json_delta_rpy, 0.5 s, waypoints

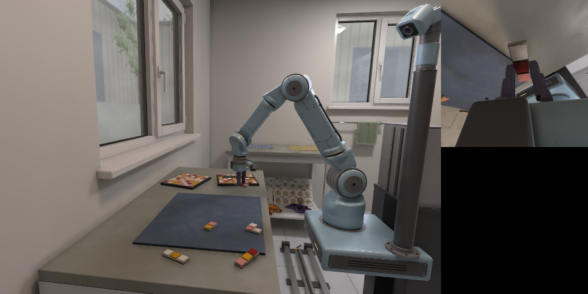R 476 -101 65, -1 1 -100, -58 -82 0, 23. Base. Camera 413 978 386, 14 -98 -15, -99 -14 1

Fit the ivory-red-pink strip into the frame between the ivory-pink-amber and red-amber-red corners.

{"arm": {"position": {"x": -19.0, "y": -184.7, "z": 0.0}, "rotation": {"roll": -0.3, "pitch": -0.1, "yaw": 31.8}, "grip": 0.24}, "base": {"forward": 0.0, "left": -0.1, "turn_left": 0.0}}
